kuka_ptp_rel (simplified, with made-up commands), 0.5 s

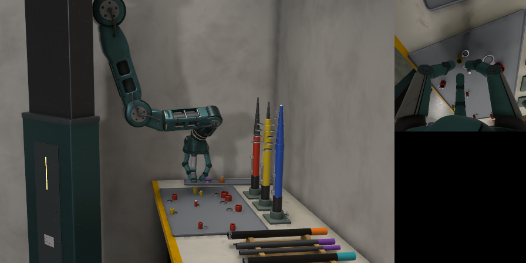R joints 38 10 83 35 -114 64, 365 -148 64, 0 -1 -100, -5 -100 1, 24, tips 0 -20 153, 18 10 153, -18 10 153. Torso joints 734. Base. Camera -1062 -1232 548, 79 59 -17, 61 -80 1

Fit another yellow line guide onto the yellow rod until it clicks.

PTP_REL {A1 0.14, A2 0.33, A3 -1.69, A4 -0.01, A5 1.06, A6 -0.42}
GRIP(23.8)
